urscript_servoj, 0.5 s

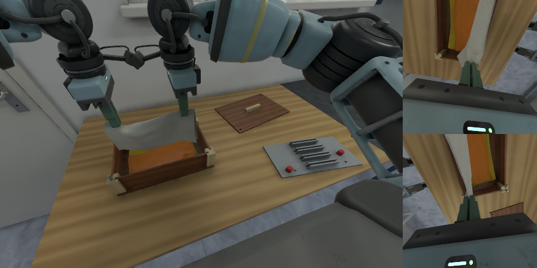R joints 132 22 -88 87 -75 99 157, 512 -81 248, 0 0 -100, 100 0 0, 2. L joints 149 20 -113 86 -58 84 148, 519 94 250, -1 1 -100, -100 0 1, 2. Torso joints 417. Base. Head -18 45. Camera 186 -25 486, 67 -22 -71, -31 -95 0
servoj([2.3008, 0.3778, -1.5293, 1.5192, -1.3086, 1.7324, 2.7399]) # right
rq_move(250) # right
servoj([2.5966, 0.3466, -1.9662, 1.4972, -1.0073, 1.4690, 2.5770]) # left
rq_move(249) # left
set_torso([0.417])
set_base([0.000, 0.000, 0.0000])
set_head([-0.3146, 0.7878])

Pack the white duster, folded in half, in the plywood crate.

servoj([2.3011, 0.3790, -1.5288, 1.5212, -1.3081, 1.7324, 2.7408]) # right
rq_move(255) # right
servoj([2.5978, 0.3463, -1.9658, 1.4974, -1.0068, 1.4700, 2.5775]) # left
rq_move(242) # left
set_base([-0.001, 0.010, 0.0000])
